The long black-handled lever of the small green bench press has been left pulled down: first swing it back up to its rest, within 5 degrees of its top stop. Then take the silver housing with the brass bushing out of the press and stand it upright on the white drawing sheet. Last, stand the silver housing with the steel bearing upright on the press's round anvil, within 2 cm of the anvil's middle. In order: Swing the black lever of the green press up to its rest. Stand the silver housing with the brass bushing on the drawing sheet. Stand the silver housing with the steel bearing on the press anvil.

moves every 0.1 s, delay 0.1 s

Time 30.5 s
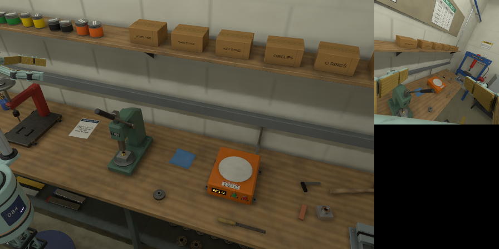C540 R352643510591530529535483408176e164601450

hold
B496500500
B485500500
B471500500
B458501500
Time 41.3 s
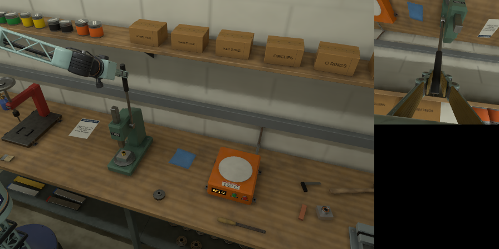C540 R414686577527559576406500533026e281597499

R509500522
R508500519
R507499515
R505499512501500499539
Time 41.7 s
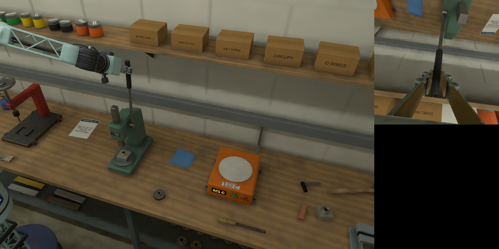C540 R417687585526558577405500532026e284599501

R505499511502499500500
hold
hold
hold
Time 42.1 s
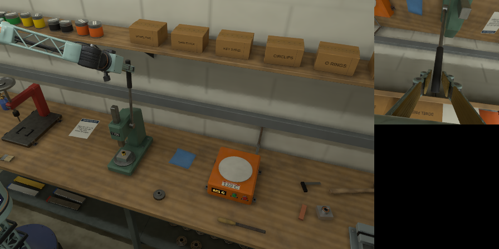C540 R418687589526558577405500532050e286600503

hold
hold
hold
hold
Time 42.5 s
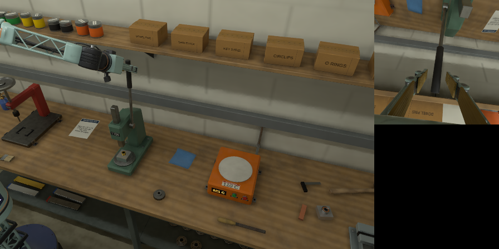C540 R418687588526557577405500532065e286600503

R497501492500500500540
R494502482
R490502470
R487503461
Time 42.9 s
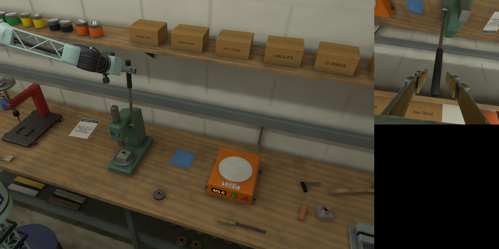C540 R417687584527557578405500533065e284599501

R484504454
R483506449
R483510450
R483516452
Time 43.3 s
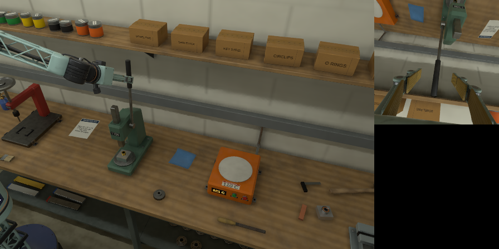C540 R410689565528556578406501533105e278595492

R483526457500499502500
R483534464501499502500
R486544475501498502500
R488550484501498502500
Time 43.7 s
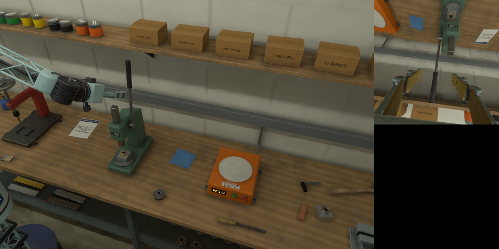C540 R401702545528554579406500533105e278596483

R491554493501499503500
R491554499501499502500
R492554501501499502500
R493554501
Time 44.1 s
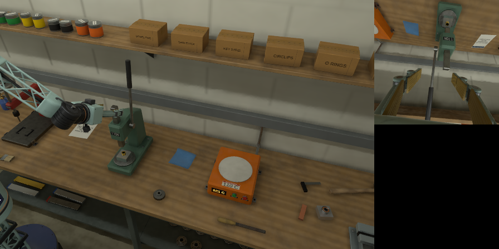C540 R397725542525552582405497532105e291603480

R493554501500500501500
R492554502500501501500
R493554501
R493554501498501501500
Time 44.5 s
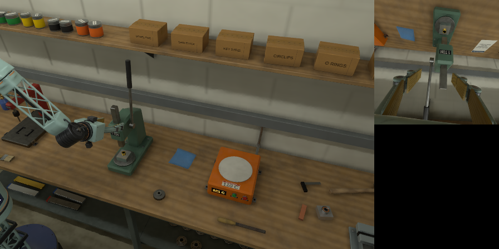C540 R394749543525551582405495532105e305613479

R493554501
R492554501497501500500
R493553501
R492553502497501500500
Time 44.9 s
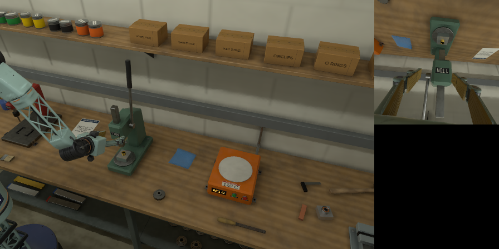C540 R392770543526552582406496533105e316622479

R493554502496500500500
R493554502496500500500
R495553504496500499500
R497552508496500499500
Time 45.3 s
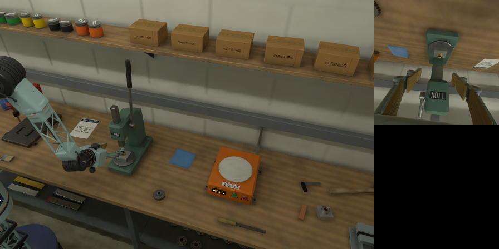C540 R389794544526554580406497533105e330636479

R500547512496501500500
R503539514497501500500
R503527512
R502517509
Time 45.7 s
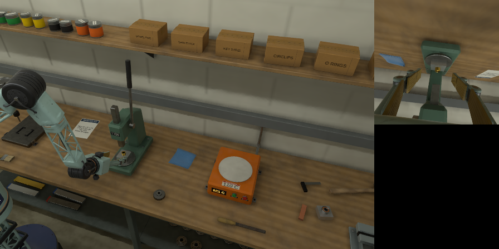C540 R388815549527556578405499533105e342652484

R501508504
hold
hold
hold
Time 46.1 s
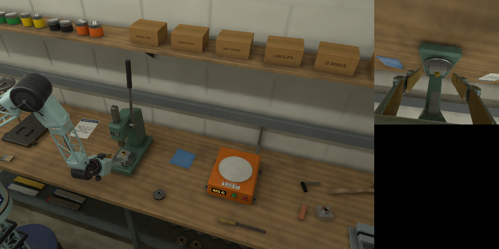C540 R389820551527557578406500533105e344656486

R501503506
R503506513
R505510520
R506512523500499500500
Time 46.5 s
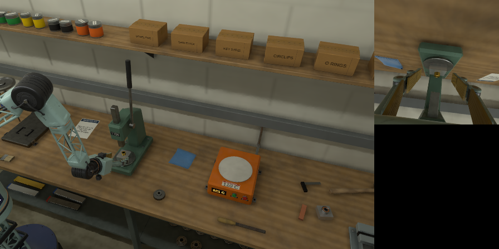C540 R390821554527557578406500533105e345657488

R506512524
R506511522
R504509517
R504509513
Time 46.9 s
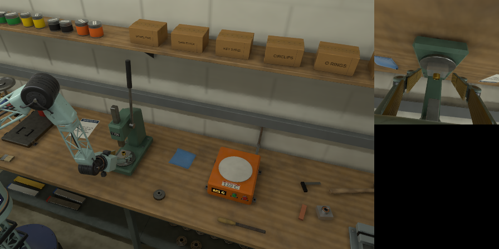C540 R392826564525557578405499532105e348662497

R504507510
R503506509
hold
R500501501
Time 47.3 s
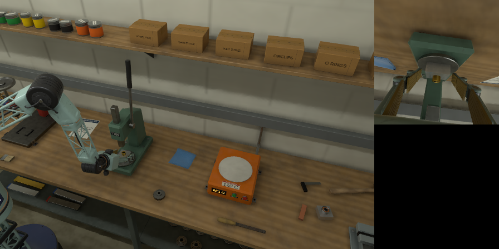C540 R394830569526557578405499532105e349665501

hold
R500500500500500500460
R500500500500500500460
R500500500500500500460
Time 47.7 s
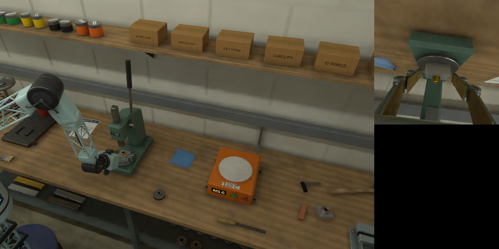C540 R394830570526557578405500532105e349666502

hold
R500500500500500500460
R500500500500500500460
R500500500500500500490
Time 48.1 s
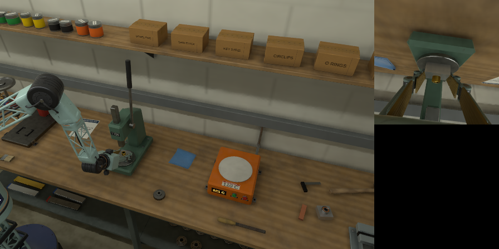C540 R394830570526557578405500532069e349666502

R500500500500500500490
R500499500500500500490
R500494500
R499489498
R497488490
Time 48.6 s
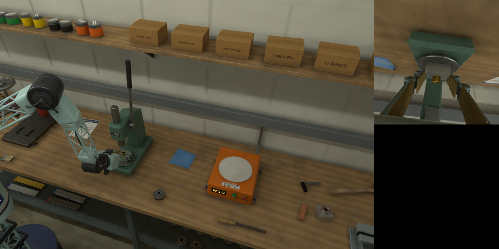C540 R394829570526557578405500532069e349665502

R495489483
R495492483
R495496488
R498499494
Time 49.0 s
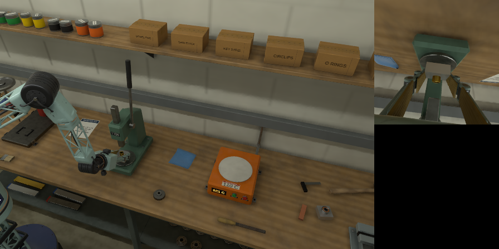C540 R392825564527557578405500532069e347661497

hold
hold
hold
R491498499
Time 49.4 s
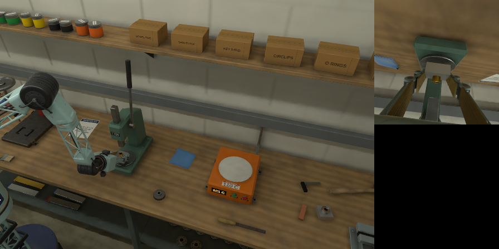C540 R392825563526557578405500532069e347661496

R481497498
R469496498
R459496500
R453496508
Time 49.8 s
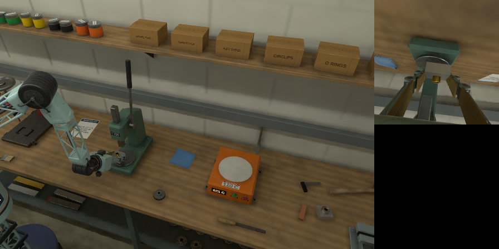C540 R384824562527557577406500533069e346659496

R451497517
R455500527
R460501536
R465503542
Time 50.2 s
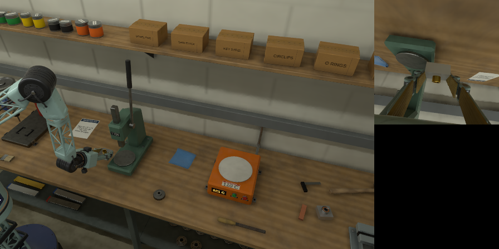C540 R364823569528557577406501533069e344656504

R469504545
R470503545
R471503545
R471502545
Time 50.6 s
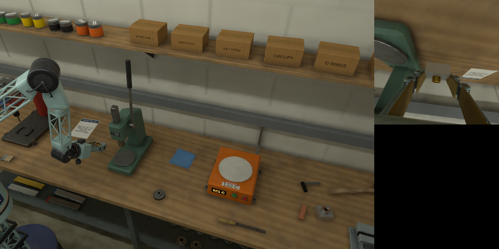C540 R349825588526558577405500532069e341659526

R470503545
R470503545
R470503545
R471503545
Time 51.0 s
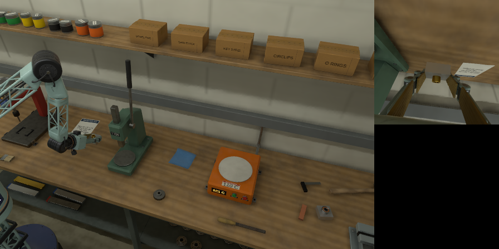C540 R335827611526557578405500532069e330662558

R470502545
R471502545
R470502545
R470503545
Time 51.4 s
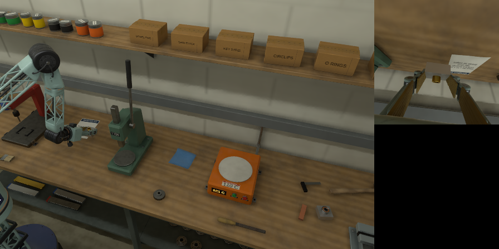C540 R324828628526557578405500532069e319663576

R471503544
R472506543
R474510540
R480518530
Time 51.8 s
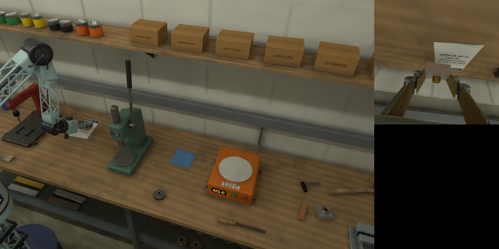C540 R309831650526557578405500532069e297666600

R487525519
R494525509
R498522502
R500515499
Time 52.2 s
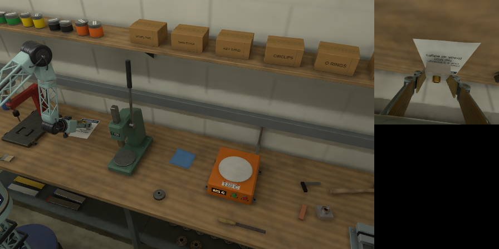C540 R304841658526557578405500532069e294676608

R500510499
R500505499
R500501499499500500536
hold
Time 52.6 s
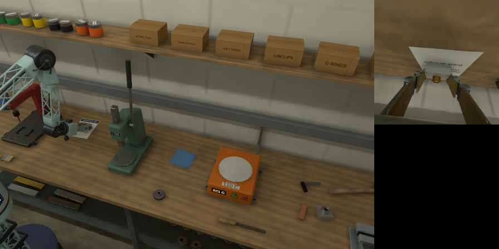C540 R304845658526557578405500532069e295681610

hold
hold
hold
hold
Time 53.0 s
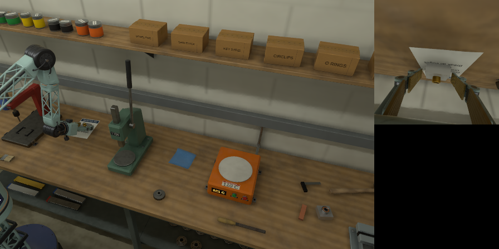C540 R304846658526557578405500532105e295681610

hold
hold
R498495495
R496488488
R494479480
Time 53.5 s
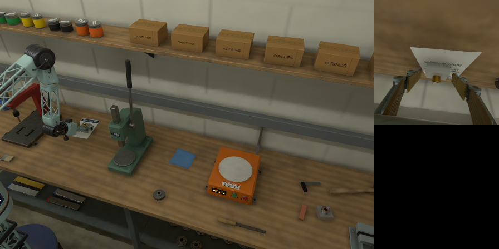C540 R304844656526558577405500532105e295680609

R494473474
R501469468501499501500
R511469464502499502500
R523474464502498502500
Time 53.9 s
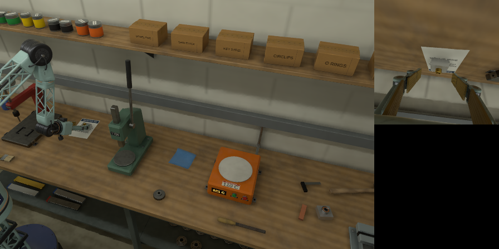C540 R303832644526558578405499532105e298670602

R530478465502498503500
R534481464502498503500
R533481462503497502500
R530482460502497502500
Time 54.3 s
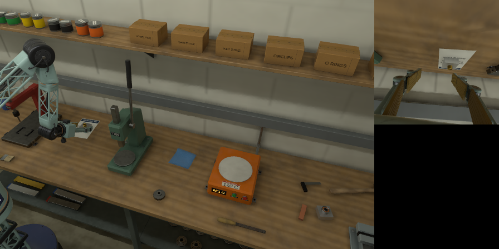C540 R315822628523556579405496530105e313660579

R528482458502497502500
R525483457501497501500
R524484455501497501500
R520484454
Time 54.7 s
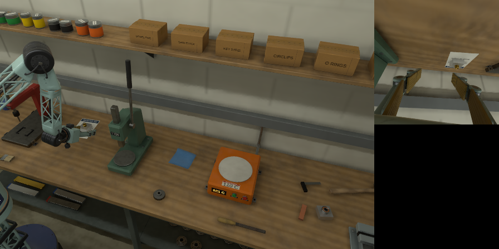C540 R327814609519555581404494527105e326652552

R518484453500498500500
R515486452500497499500
R514487451500497499500
R511487450499498499500
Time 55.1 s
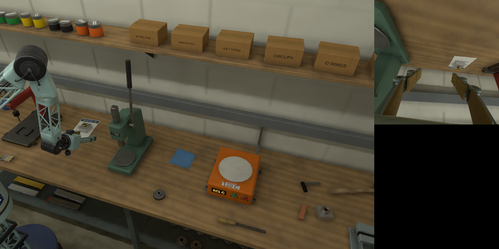C540 R334808588517555582403495524105e331645525

R508487450499498499500
R506489449498498499500
R505490449498497499500
R502491454498497499500
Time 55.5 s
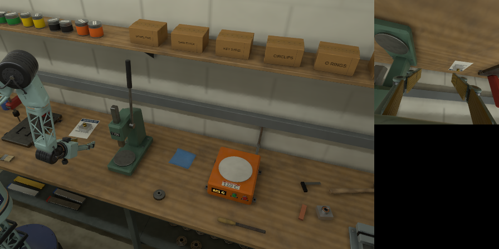C540 R337802566516556582402498521105e331638500

R501493460498498499500
R499496472
R499497483499499500500
R500499492
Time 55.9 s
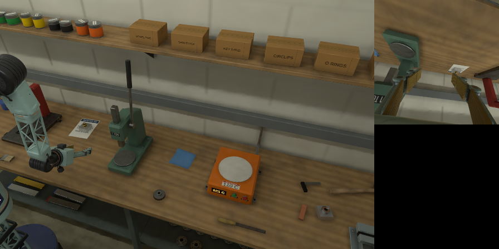C540 R337799550515556581402500519105e328634482

hold
R500500501499500500500
R500500501
hold
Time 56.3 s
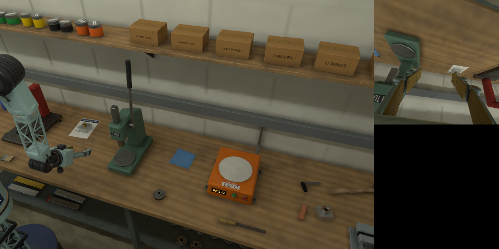C540 R337799549515557581402500518105e327633481

hold
hold
B501500500
B505500500
B510500500
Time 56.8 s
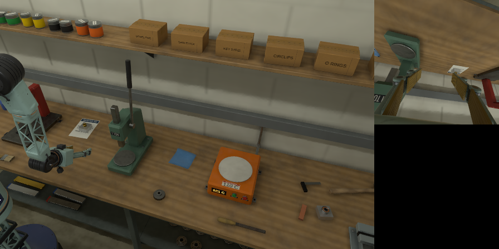C540 R337799549515557581402500518105e327633481

B516499500
B521499500
B526500500
B530500500
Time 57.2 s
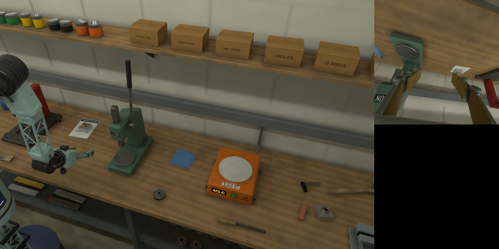C540 R345799546516557580402500519105e336633478

B535500500
B539500500
B543499500
B547499500
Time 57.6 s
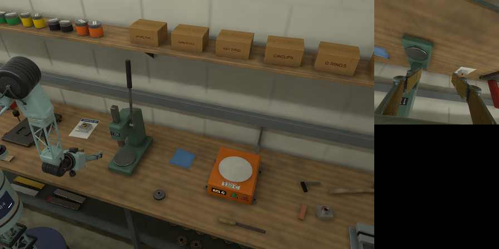C540 R358799542516557580402500519105e347633474

B552500500
B555499500
B558499500
B560500500
